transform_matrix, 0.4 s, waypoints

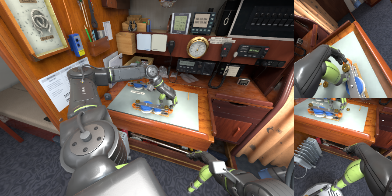R 281 141 64, -42 30 -86, 73 67 -12, 96, tips 15 -12 123, 21 106 124, 4 106 125, -13 107 122, -28 104 102. L 413 446 74, 0 1 -100, -75 66 1, 31, tips 15 -24 124, 24 -69 126, 6 -70 125, -10 -40 66, -21 -39 59. Base. Head 59 38. Camera 64 78 527, 40 67 -62, 86 -51 0
right matrix: -0.538 0.731 -0.419 0.281 0.677 0.671 0.301 0.141 0.501 -0.122 -0.857 0.064; gripper: 0.096; thumb: 0.015 -0.012 0.123; index: 0.021 0.106 0.124; middle: 0.004 0.106 0.125; ring: -0.013 0.107 0.122; little: -0.028 0.104 0.102
left matrix: -0.664 -0.748 0.000 0.413 -0.748 0.664 0.008 0.446 -0.006 0.005 -1.000 0.074; gripper: 0.031; thumb: 0.015 -0.024 0.124; index: 0.024 -0.069 0.126; middle: 0.006 -0.070 0.125; ring: -0.010 -0.040 0.066; little: -0.021 -0.039 0.059
base: 0.000 0.000 0.000
head: 1.037 0.672

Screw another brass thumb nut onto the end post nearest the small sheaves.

right matrix: -0.532 0.737 -0.416 0.281 0.682 0.664 0.305 0.141 0.501 -0.122 -0.857 0.063
left matrix: -0.150 -0.989 0.001 0.414 -0.989 0.151 0.006 0.445 -0.006 -0.001 -1.000 0.073; thumb: 0.015 -0.023 0.124; index: 0.024 -0.069 0.125; middle: 0.006 -0.069 0.125
